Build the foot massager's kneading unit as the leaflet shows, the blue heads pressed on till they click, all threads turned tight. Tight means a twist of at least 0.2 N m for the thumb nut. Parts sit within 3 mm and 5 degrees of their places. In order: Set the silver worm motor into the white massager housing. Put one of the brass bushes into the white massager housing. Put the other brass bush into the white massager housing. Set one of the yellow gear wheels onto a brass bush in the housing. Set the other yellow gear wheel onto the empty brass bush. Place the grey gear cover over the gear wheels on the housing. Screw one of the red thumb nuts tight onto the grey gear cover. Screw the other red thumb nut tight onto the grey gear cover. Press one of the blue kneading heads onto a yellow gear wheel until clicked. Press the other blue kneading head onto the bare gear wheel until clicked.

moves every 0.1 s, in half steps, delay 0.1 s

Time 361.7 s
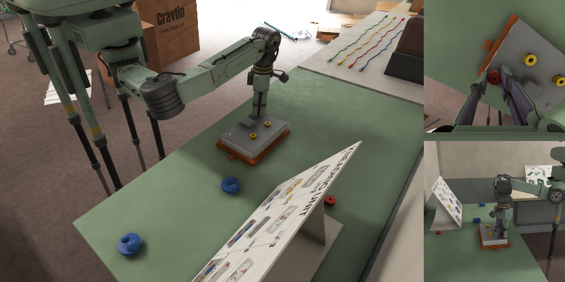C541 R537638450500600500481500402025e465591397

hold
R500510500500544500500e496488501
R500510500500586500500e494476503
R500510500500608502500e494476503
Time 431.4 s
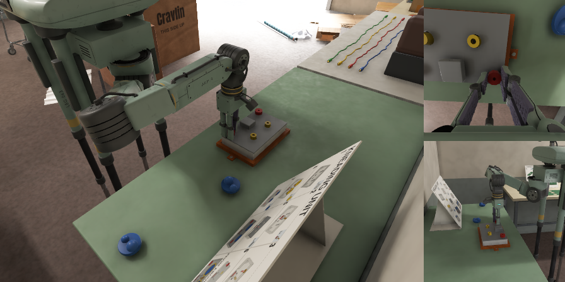C541 R510639421500600500429500430025e444582359

R500500500500610500500
R500500500500608500500e502504498
R500500500500610500500
R502500500500608500500e502506498
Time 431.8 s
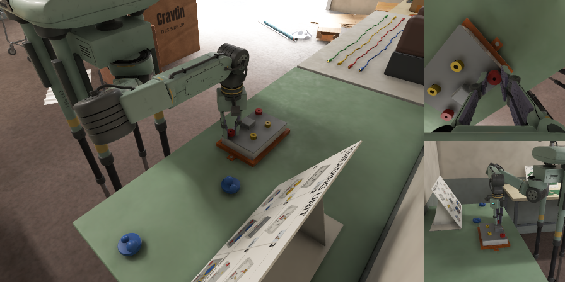C541 R510639421500600500400500500025e443578360

R502500500500610500500
R502500500500610500500e502506498
R502500502500608500500e504506497
R502500500500610500500e506512497
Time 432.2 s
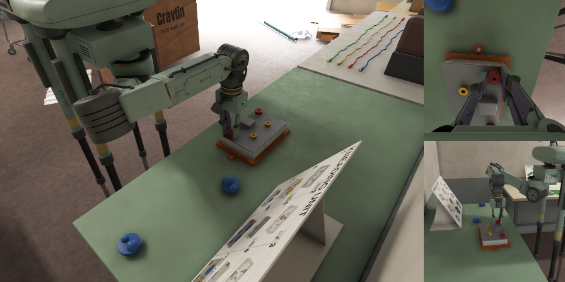C541 R510639421500600500429500570025e442578361

R502500500500610500500e500498500
R502500500500610500500e502502500
R502500500500608500500e500496502
R502502500500612500500e502502500
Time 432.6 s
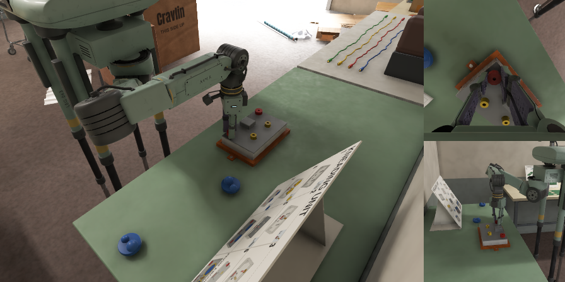C541 R510639421500600500499500600025e443579360

R502502500500610500500e500494502
R502502500500610500500e502502500
R502502500500610500500e498496500
R502502500500610500500e502504498
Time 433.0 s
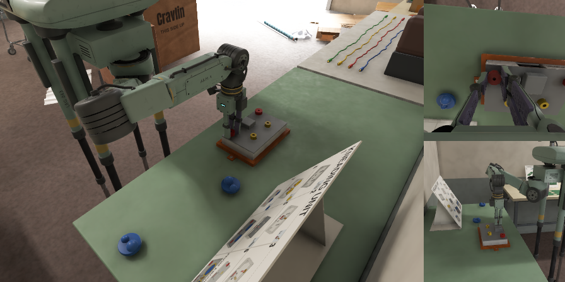C541 R510639421500600500569500572025e443578361

R502502500500612500500e498496500
R502502500500610498500e500504498
R502502500500610498500
R502502500500604500500
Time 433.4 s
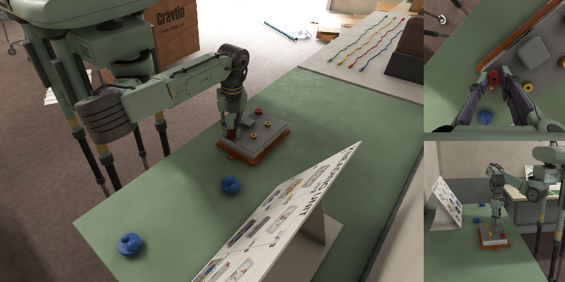C541 R510639421500600500600500502025e443578361

R500502500500566500500
R500502500500526500500
hold
hold
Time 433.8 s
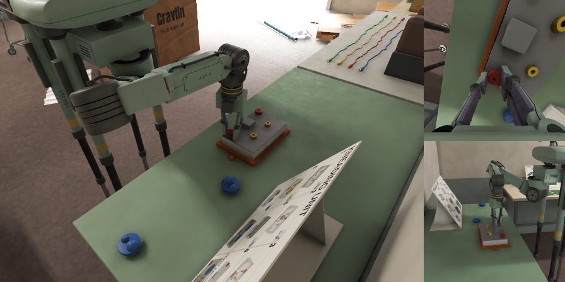C541 R510639421500600500593500463025e442574362

R500502500500498500510
hold
R500502500500496500500
R500500500500490500500
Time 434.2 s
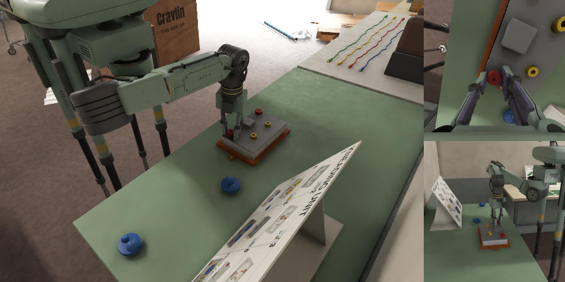C541 R510639421500600500593500464032e442574362

R500498500500454500500
R500498500500416500500
R500500500500396500500e514546485
R500502500500392500500
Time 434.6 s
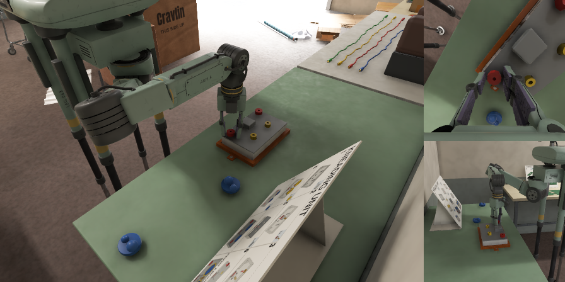C541 R510639421500600500600500503035e443579360

R500500500500390500500
R502500500500392500500
R500500500500390500500e517544493
R500500500500388500500e511530496
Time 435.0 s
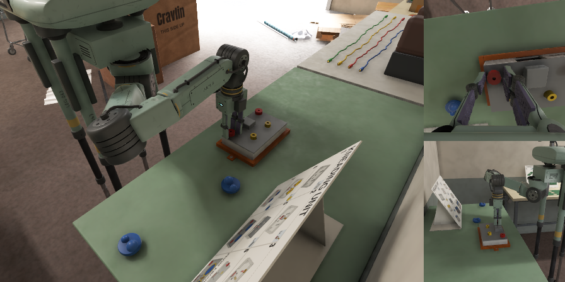C541 R510639421500600500569500573035e446589358

R500502500498390500500e504502499
R500502500498390500500e506508499
R500500500500390500500e498494500
R500500500500390500500e498502498
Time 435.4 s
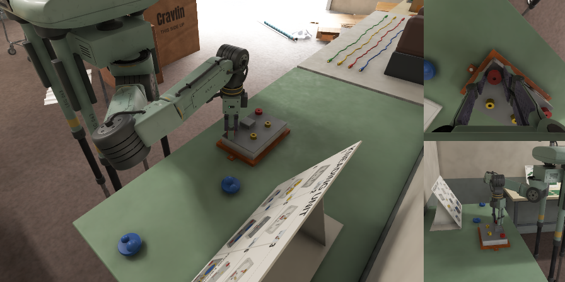C541 R510639421500600500498500600035e448593357

R500500498500388500500e494488501
R500500500500392500500e500502500
R500500500500392500500e500498500
R500500502500390500500e500502498
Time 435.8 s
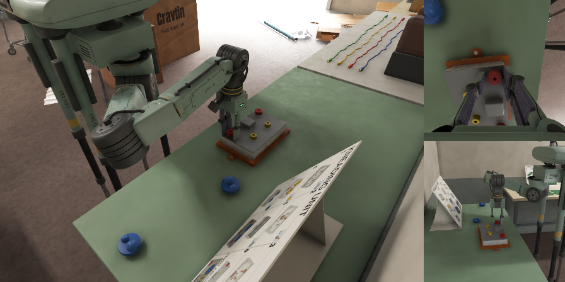C541 R510639421500600500428500569035e447592357

R500500500500390500500e502504500
R500500500500390500500e500498500
R500500500500392500500e502504500
R500500500500390500500e498494500
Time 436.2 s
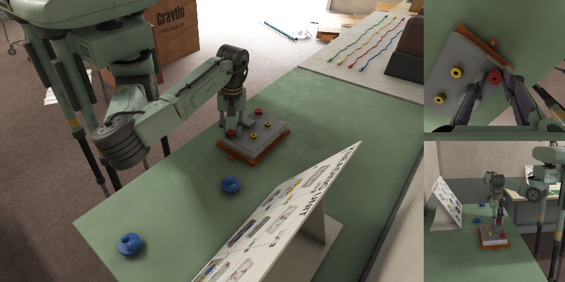C541 R510639421500600500400500498035e448593357

R500500500500388500500e502504500
R500500500500392500500e496490501
R500500500500392500500e500500500
R500500500500390500500e500498500
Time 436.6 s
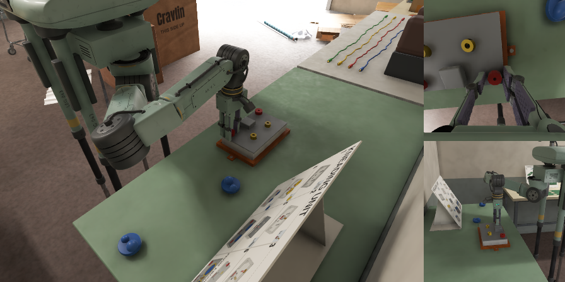C541 R510639421500600500430500428035e448593357

R500500500500388500500e500506498
R500500500500398500500e506512499
R500500500500434500500
R500500500
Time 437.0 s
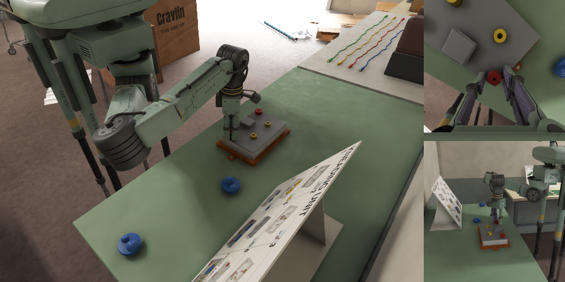C541 R510639421500600500497500400035e448594357

R500500500500496500500
hold
R500500500500500500482
R500500500500502500500
hold
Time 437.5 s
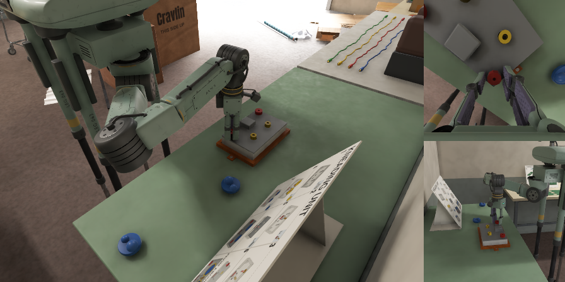C541 R510639421500600500502500400035e449595357

R500500500500502500500
R500500498500502500500
R500500498500504500500
R500500500500510500500
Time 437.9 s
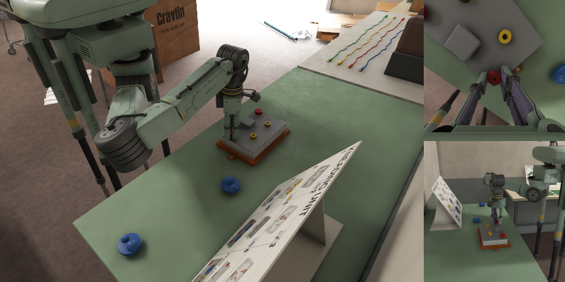C541 R510639421500600500501500400025e449595357

R500500500500546500500e492478501
R500500500500584500500
R500500498500604500500e483454507
R500500498500608500500
